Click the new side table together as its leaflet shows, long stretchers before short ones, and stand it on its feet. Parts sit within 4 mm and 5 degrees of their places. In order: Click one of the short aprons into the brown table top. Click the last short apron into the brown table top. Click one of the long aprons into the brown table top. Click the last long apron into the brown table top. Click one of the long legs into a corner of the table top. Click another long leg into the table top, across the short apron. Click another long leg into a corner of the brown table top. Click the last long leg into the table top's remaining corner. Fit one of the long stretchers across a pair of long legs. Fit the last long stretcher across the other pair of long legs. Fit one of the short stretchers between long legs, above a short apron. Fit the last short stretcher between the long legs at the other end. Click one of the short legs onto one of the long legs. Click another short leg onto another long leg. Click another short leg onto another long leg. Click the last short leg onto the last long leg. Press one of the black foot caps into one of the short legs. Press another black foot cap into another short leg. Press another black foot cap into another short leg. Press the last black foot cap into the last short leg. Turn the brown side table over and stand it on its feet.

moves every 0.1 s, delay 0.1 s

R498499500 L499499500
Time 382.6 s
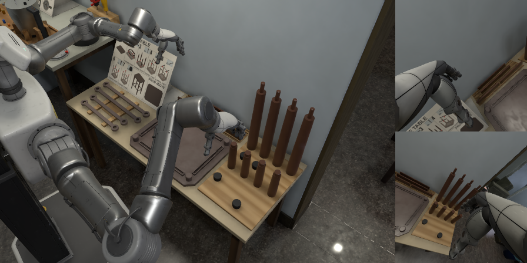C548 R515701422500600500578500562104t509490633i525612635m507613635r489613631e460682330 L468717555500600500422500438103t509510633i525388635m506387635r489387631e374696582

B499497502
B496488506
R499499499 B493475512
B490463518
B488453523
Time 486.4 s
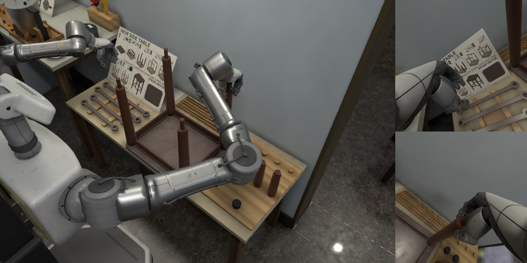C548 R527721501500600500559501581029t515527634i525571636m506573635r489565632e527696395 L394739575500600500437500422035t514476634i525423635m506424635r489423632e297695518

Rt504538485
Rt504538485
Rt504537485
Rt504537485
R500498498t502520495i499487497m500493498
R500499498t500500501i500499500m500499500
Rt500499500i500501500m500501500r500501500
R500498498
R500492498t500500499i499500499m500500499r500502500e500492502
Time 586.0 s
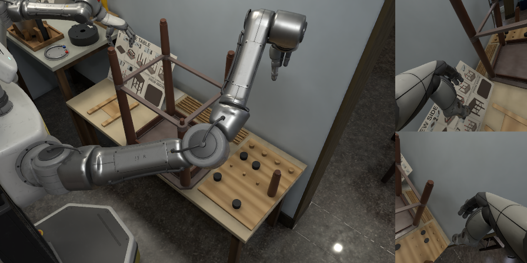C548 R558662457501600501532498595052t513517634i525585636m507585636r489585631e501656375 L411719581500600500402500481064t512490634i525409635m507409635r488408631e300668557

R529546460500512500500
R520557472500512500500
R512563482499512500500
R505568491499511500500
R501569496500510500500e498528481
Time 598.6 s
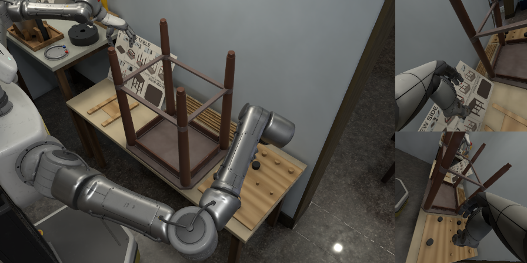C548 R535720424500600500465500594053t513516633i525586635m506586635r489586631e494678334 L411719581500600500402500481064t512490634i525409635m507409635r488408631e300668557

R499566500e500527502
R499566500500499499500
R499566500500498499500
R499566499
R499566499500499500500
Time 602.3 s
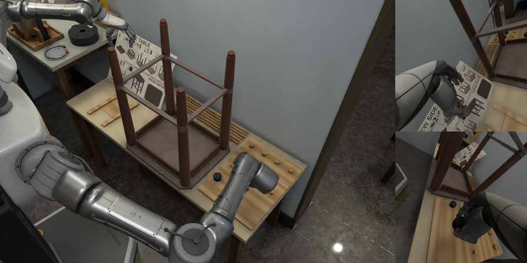C548 R535767424501600501469499595026t515530634i526573635m506573635r489566631e492700334 L411719581500600500402500481064t512490634i525409635m507409635r488408631e300668557

R500429499502509500500t504536485e498462487
R500428499502509500500t504535485e498461490
R499428499502509501500t503535485
R499429499501509501500t503535485
R499429499501509500500t503535486
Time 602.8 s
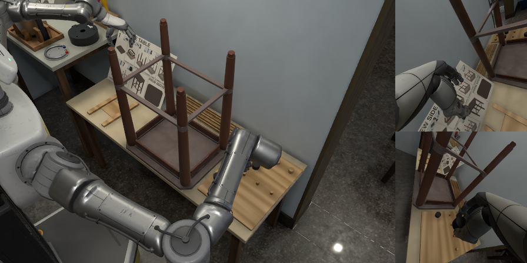C548 R535730424502600504485496599026t515530634i526573635m506573635r489566631e490680327 L411719581500600500402500481064t512490634i525409635m507409635r488408631e300668557

R499429499502509500500t503535486
R499429499502509500500t503535485i496476491m500485494
R499429500502509500500t503535485e501478506
R497430504502509500500t503535485e503480510
R493431509502510500500t503535486
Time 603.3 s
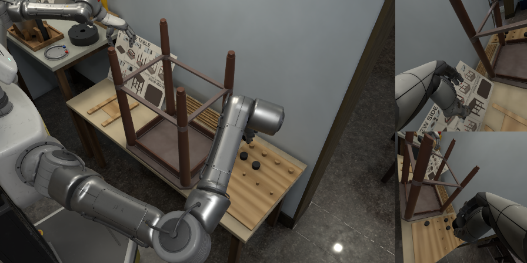C548 R535692424503600507502493600027t515530634i525573635m506573635r489566631e488667326 L411719581500600500402500481064t512490634i525409635m507409635r488408631e300668557

R487436519502512500500t503535486
R481441531502513499500t503535486
R474455543502512499500t503535486
R468468551502512499500t503535486
R465483557502511499500t503535486
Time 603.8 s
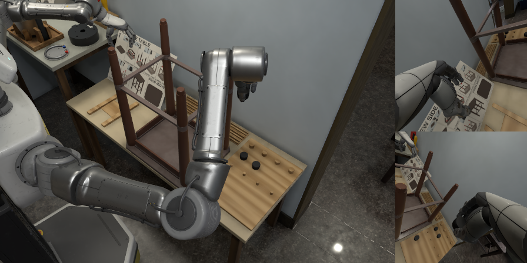C548 R528660437505599510523490597027t515530634i524573635m506573635r489566631e494659338 L411719581500600500402500481064t512490634i525409635m507409635r488408631e300668557

R463493559503510499500t503535486e513494546
R463501560503509500500t503535486
R463504560503509500500t503535486
R463505560502509500500t503535486
R463504559502509499500t502535486
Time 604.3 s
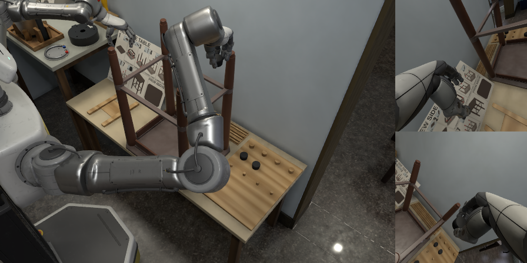C548 R510657469507599511541486590027t515530634i524573635m506573635r489566631e501656364 L411719581500600500402500481064t512490634i525409635m507409635r488408631e300668557

R463504560502509499500t502535486
R464504559503509499500t502535486
R464505559503508499500t502535486
R464505559502508499500t502535486e482494564
R463505559502509500500t502535486e476492564
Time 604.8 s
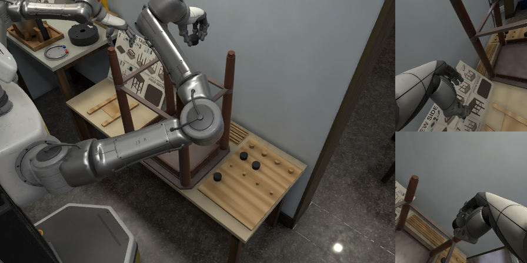C548 R492659502510599513556483582027t515530634i524573635m506573635r489566631e499653398 L411719581500600500402500481064t512490634i525409635m507409635r488408631e300668557

R464504559502509500500t502535486e471493563
R464505559503509499500t502535486e465495563
R465505558503509499500t502535486e460496560
R466505557503509499500t502535486e455497557
R469504552502508499500t502535486e453497551
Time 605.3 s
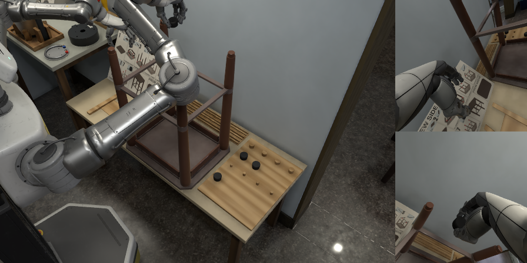C548 R473661534513598513568481571027t515530634i524573635m506573635r489566631e482649431 L411719581500600500402500480064t512490634i525409635m507409635r488408631e300668557

R475506541502506499500t502535486
R483508528502504500500t501535486
R493510513502502500500t501535486
R499509503t501535486
R501506499t501535486
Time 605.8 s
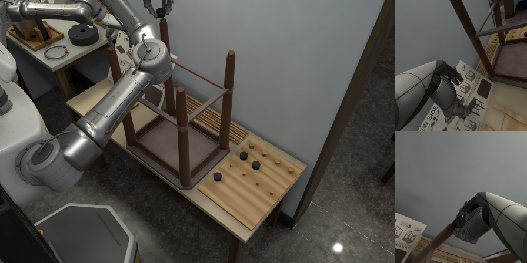C548 R461665554515598514575480563027t515530634i524573635m506573635r489566631e465648450 L411719581500600500402500480064t512490634i525409635m507409635r488408631e300668557

Rt501535486
Rt501535486
Rt501535486
Rt501535486
Rt501535486
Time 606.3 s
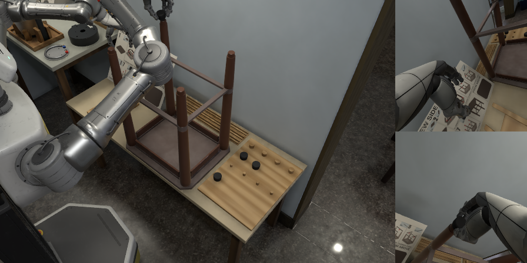C548 R461667555515598515575479563027t515530634i524573635m506573635r489566631e465649450 L411719581500600500402500481064t512490634i525409635m507409635r488408631e300668557

R501499497t501535486
Rt501535486
Rt500535486
Rt500535486
R500499498t500535486
Rt500535486
R500501498t500535486
R500505499t500535486
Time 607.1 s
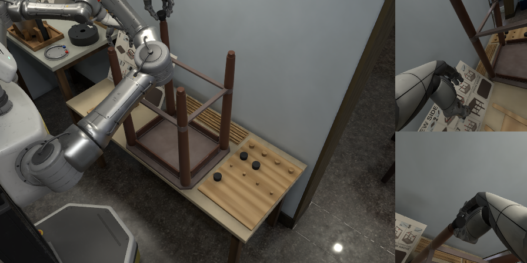C548 R462667554515598515575479563027t515530634i524573635m506573635r489566631e466650450 L411719581500600500402500481064t512490634i525409635m507409635r488408631e300668557

R500506500t500535486
R501504500t500535486
R502501500t500535486
R502500500t500535486
R502500500498500502500t500535486i498476491
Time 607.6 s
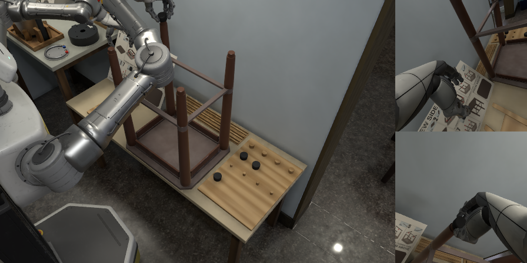C548 R463669555515598514575479563027t515530634i524573635m506573635r489566631e466651450 L411719581500600500402500481064t512490634i525409635m507409635r488408631e300668557

R502501500495500505500t500535486
R502502500494500508500t499535486i498477492
R502503500493500509500t499535486
R502505500494500507500t499535486
R501508499496501504500t499534486
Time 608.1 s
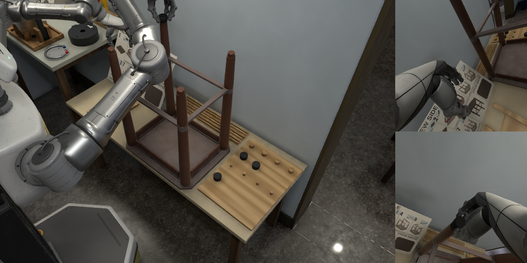C548 R463671556503600505576495564026t515530634i527572635m507573635r489566631e462651453 L411719581500600500402500481064t512490634i525409635m507409635r488408631e300668557

R500509498t499534486
R500509498t499534486
R500509498t499534486
R500510499t499534486
R500511499t499534487
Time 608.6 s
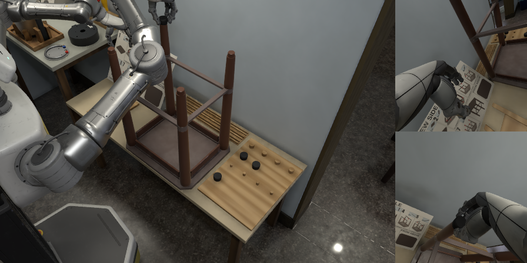C548 R463673555501600503577497564026t515530633i527572635m507573635r489566631e461652454 L411718581500600500402500481064t512490634i525409635m507409635r488408631e300668557

Rt504537485m499487496
R501509499499500501500t504537485
Rt504537485
R500510499t504536485
Rt504536485
R500506498t504536485
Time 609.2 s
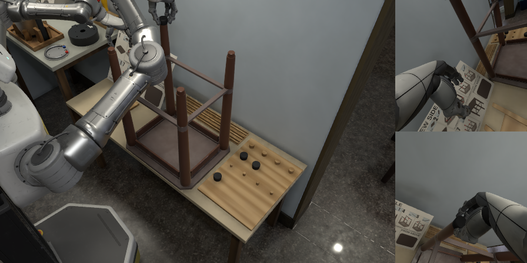C548 R463674555501600503577497564026t515530633i527572635m506573635r489566631e461652454 L411719581500600500402500481064t512490634i525409635m507409635r488408631e300668557

R500501497500500500500t504536485
R500497497t504536485e500496498
R500495497t504536485
R500495497t504536485i496478492
Rt504537485
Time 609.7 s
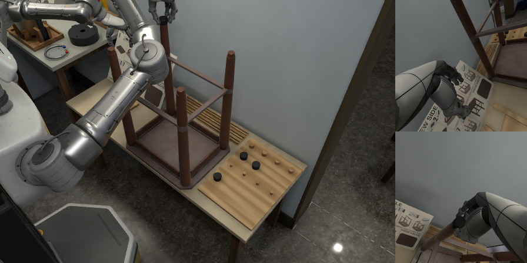C548 R463673555501600503577498564026t515530633i527572635m506573636r489566631e462651453 L411719581500600500402500481064t512490634i525409635m507409635r488408631e300668557

Rt504537485
Rt504537485
Rt504535486i497479493
Rt501518495i498490497m500494498
R500498497t500499500i499500500m500499500
Ri500501500m500501500r500501500
R500496497
R500489497t500500499i500500499m500501500r500502500
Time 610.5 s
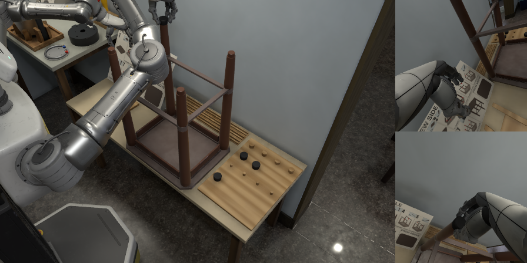C548 R463673555501600503577497564031t515528634i526575636m506575636r489566631e462651453 L411719581500600500402500481064t512490634i525409635m507409635r488408631e300668557

R499480497t500499500i500500499m500501500r500502500
R505473488500498500500t499495500i499504500m500505500r500506500
R515472474500495500500t499492500i499508500m500507499r500512500
R527478458500493500500t498490500i499510500m500509499r500515500
R535488446500491500500t499492500i499507500m501507499r500512500e549502455
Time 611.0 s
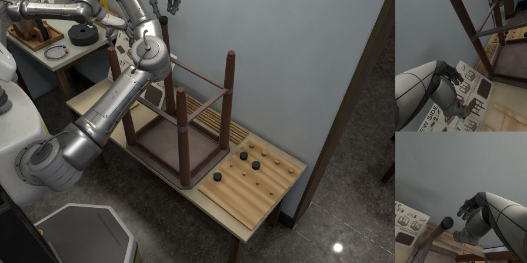C548 R467661548501600503574497567043t514522634i526581635m506581635r489577631e464646449 L411719581500600500402500481064t512490634i525409635m507409635r488408631e300668557

R538495441500489500500i499503500m501504500e551507448
R538496440499488501500e546510445
R537496440498489501500r500501500
R537496440498489501500
R538496440499489501500
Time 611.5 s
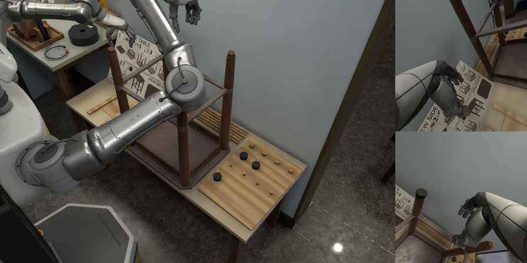C548 R486658518501600503560496580054t513516634i525586635m507586635r489586631e489649421 L411719581500600500402500481064t512490634i525409635m507409635r488408631e300668557

R539496439499489501500
R539496439499488500500
R538496440498488500500e513507445
R538496440498489501500e509506447
R538496440499489501500e506508450
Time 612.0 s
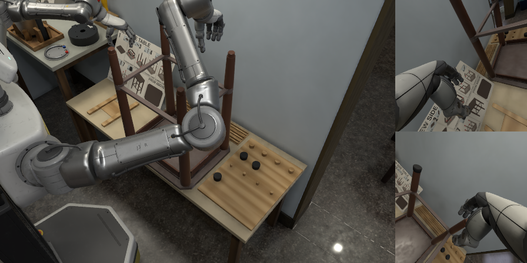C548 R506656487501600503542497591055t513515634i525586635m507586635r489586631e500654390 L411719581500600500402500481064t512490634i525409635m507409635r488408631e300668557

R538500440499489500500e503509451
R538505439499488500500e500509452
R535516443499486501500
R531530448499484501500
R523545459499484500500
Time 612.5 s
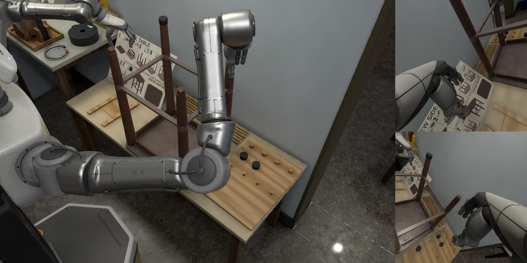C548 R525660456500600502519498598055t513515634i525586635m507586635r489586631e501659363 L411719581500600500402500481064t512490634i525409635m507409635r488408631e300668557

R514558472499484500500
R504565486499485500500
R497568497499487500500
R493568503499489500500
R491568506499489500500e500531499
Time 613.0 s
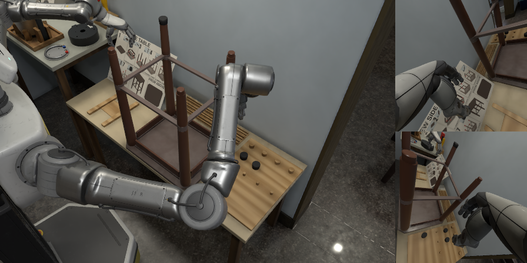C548 R529693447500600501492499600055t513515634i525586635m507586635r489586631e500675348 L411719581500600500402500481064t512490634i525409635m507409635r488408631e300668557

R491568507500489500500e500530502
R490568507500489501500
R490568506500489500500
R490568507500489500500
R491567507500489500500
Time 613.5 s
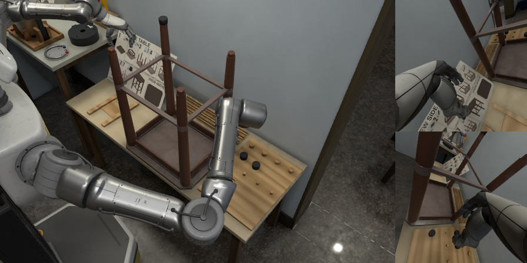C548 R525729450500600501472499596055t513515634i525586635m507586635r489586631e499692348 L411719581500600500402500481064t512490634i525409635m507409635r488408631e300668557

R491567507500489500500
R490567506500489499500
R490567507500490499500e495532517
R491565507500490499500
R492563506500490499500
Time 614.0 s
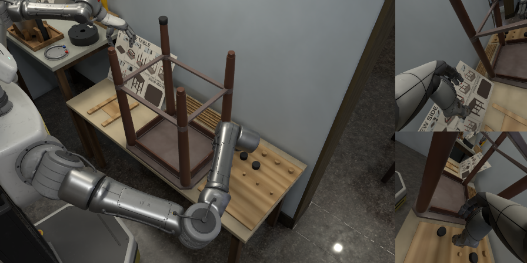C548 R520766455500600500454500589055t513515634i525586635m507586635r489586631e496710355 L411719581500600500402500481064t512490634i525409635m507409635r488408631e300668557

R493553504500493499500
R495541502500496500500
R498526500
R499516499
R500508499
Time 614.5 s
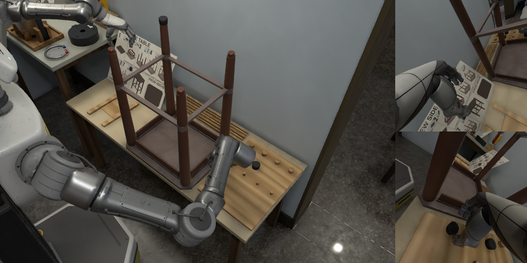C548 R518789456499600500446500584055t513515634i525586635m507586635r489586631e493723362 L411719581500600500402500481064t512490634i525409635m507409635r488408631e300668557

hold
hold
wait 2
R499499500
R498499501
hold
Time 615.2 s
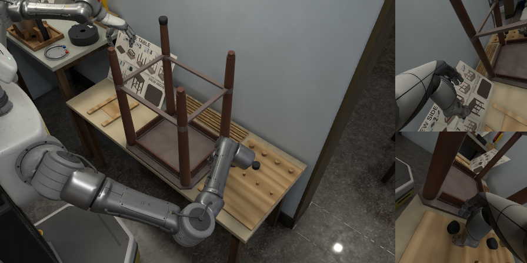C548 R518790457500600500446500584055t513515634i525586635m507586635r489586631e492724362 L411719581500600500402500481064t512490634i525409635m507409635r488408631e300668557

hold
R500500499
R500507499t501504500i500496500m500496500r500496500
R499515499t501505500i500495500m500495500r500495500
R499517500i500495500m500495500r500495500
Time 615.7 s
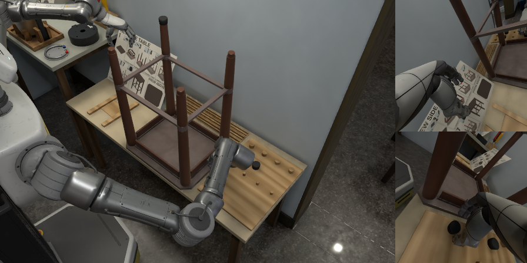C548 R518792457500600500446500584050t513517634i525584635m507584635r489584631e492725363 L411719581500600500402500481064t512490634i525409635m507409635r488408631e300668557

R499514500500500499500t501504500i500495500m500495500r500495500
R499510500i500495500m500495500r500495500
R500507499t500503500i500495500m500495500r500495500
Rt500503500i500495500m500495500r500495500
Rt500503500i500495500m500495500r500495500
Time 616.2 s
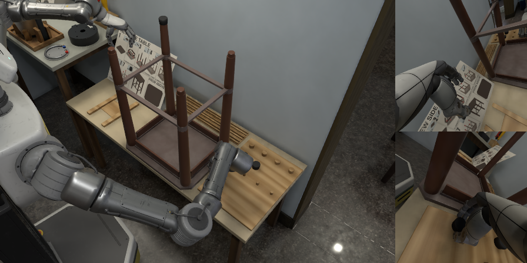C548 R518799457500600500446500584037t514523634i525576635m507576635r489576631e491728365 L411719581500600500402500481064t512490634i525409635m507409635r488408631e300668557

Rt501503500i500495500m500495500r500495500
Rt501504500i500495500m500495500r500495500
Rt500501500i500499500m500499500r500495500
Rt501515497i499493498m500497498
R499498499t503529491i498486495m500493497
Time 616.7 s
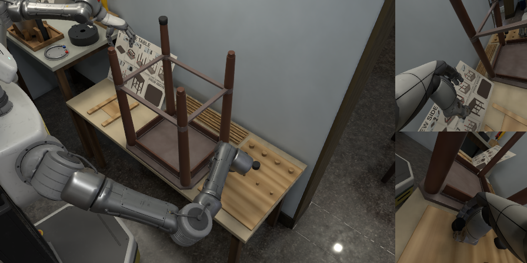C548 R518799457500600500446500584031t514524634i525571636m507571636r489567631e491728365 L411719581500600500402500481064t512490634i525409635m507409635r488408631e300668557

R499488499t504538485i498479492m499489495
R500476499t504536486
R501458499500501500500t504536486i497477491m500486495r500498500e510479493
R502444498500503500500t503535486e512472490
R504435496499504500500t503535486m500486495e512468488
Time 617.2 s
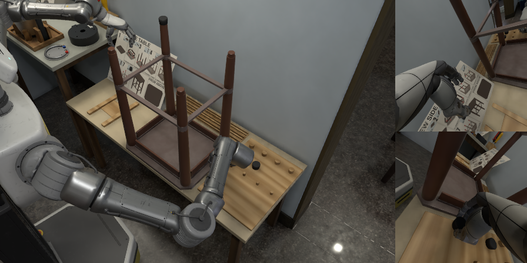C548 R518786457501600500447501585027t515528633i525571635m506571635r489565631e493723362 L411719581500600500402500481064t512490634i525409635m507409635r488408631e300668557

R505432494499506501500t503536486
R506432494498507501500t503536486
R506432494498507501500t503536486
R507431494498507501500t503536486
R506431494499507501500t503536486
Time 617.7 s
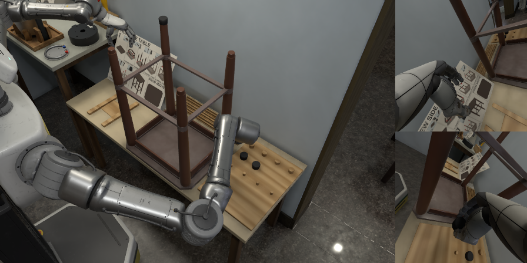C548 R521751454501600497457503590027t515528633i524571635m506571635r489565631e498706355 L411719581500600500402500481064t512490634i525409635m507409635r488408631e300668557

R506431494499507500500t503536486
R506432494498506500500t503536486e506464503
R506432494498506501500t503536486e505465505
R507432494498507500500t503536486e504465506
R506432494498507500500t503536486
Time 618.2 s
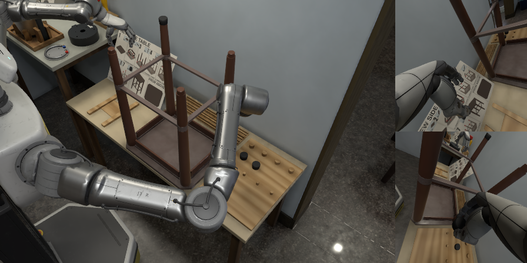C548 R524715451500600495468505595027t515528633i524571635m506571635r489565631e501688354 L411719581500600500402500481064t512490634i525409635m507409635r488408631e300668557

R506431494499507500500t503536486
R504432496499507500500t502536486
R501432497498507500500t502536486
R492433502498508500500t502536486
R482437508498509500500t502536486
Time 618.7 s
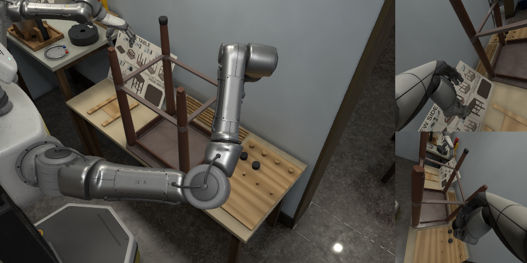C548 R526679449499600492481508598027t515528633i524571635m506571635r489565631e502670359 L411719581500600500402500481064t512490634i525409635m507409635r488408631e300668557

R468447515498510500500t502536486
R456458522497510500500t502536486e497473522
R447474528498510500500t502536486
R442487531498509500500t502536486
R441497532499507500500t502536486
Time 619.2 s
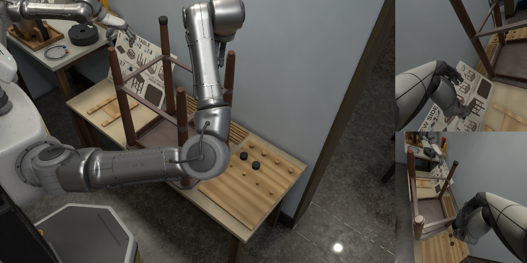C548 R505657460497599488499512599027t515528633i524571635m506571635r489565631e501655370 L411719581500600500402500481064t512490634i525409635m507409635r488408631e300668557

R441502532499507500500t502536486
R441505532499507500500t502536486
R440505531499506500500t501536486
R440504531499506501500t501536486
R440504531500507501500t501536486
